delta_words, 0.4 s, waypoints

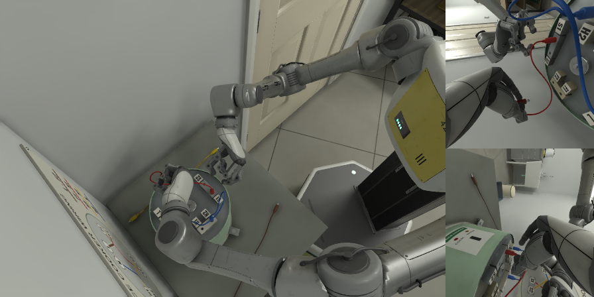R -33 872 336, -55 54 -64, 75 -1 -66, 13, tips 16 30 122, 18 71 124, 6 47 80, -11 44 71. L -179 807 319, -69 52 51, -58 4 -81, 0, tips 18 -38 122, 19 -61 124, 7 -48 72, -11 -45 64. Base. Camera 1820, -2 90 45, 100 2 0

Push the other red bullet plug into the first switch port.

R right 1 away 14 ccw 1 close 1t500500499i500500500m500500500r500500500 L left 6 down 63 near 1 tipaway 1 cw 1 tipleft 1t500496499i501503499m500500500r500500500 B500500500
